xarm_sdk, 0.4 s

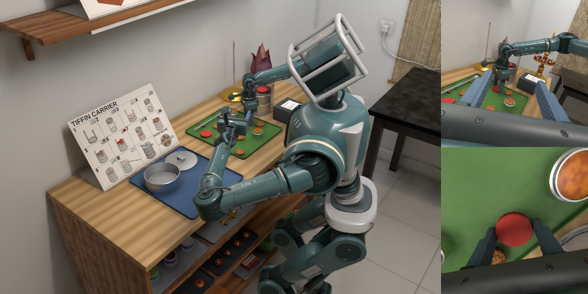R 414 -469 16, 0 0 -100, 55 -83 0, 56. L 369 -138 249, 3 -100 1, -100 -3 1, 68. Base. Camera -2 1194 1050, 26 -78 -57, -95 -30 -3
right.set_servo_cartesian([414.2, -469.3, 16.1, 180.0, 0.3, 33.6])
right.set_gripper_position(433)
left.set_servo_cartesian([369.4, -137.7, 248.5, 49.0, -89.4, 42.5])
left.set_gripper_position(524)
base.move(0.0, 0.0, 0.0)

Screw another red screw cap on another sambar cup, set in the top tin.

right.set_servo_cartesian([414.3, -469.6, 18.0, 179.9, 0.4, 33.6])
right.set_gripper_position(333)
left.set_servo_cartesian([369.1, -137.7, 249.0, 48.6, -89.4, 42.9])
